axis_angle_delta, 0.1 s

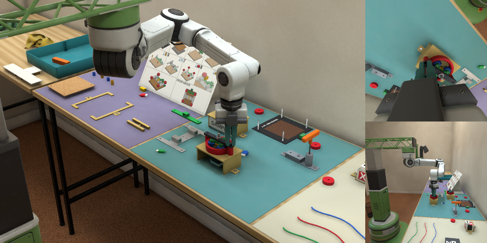R 622 -159 109, 0 0 -100, -74 67 0, 7. Base. Camera -407 -1126 934, 57 67 -47, 75 -66 -3

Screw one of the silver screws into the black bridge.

position: 0.0 0.0 0.1; rotation: 0.00 0.00 -1.00 28.0; gripper: 0.0
base: 0.0 0.0 0.0
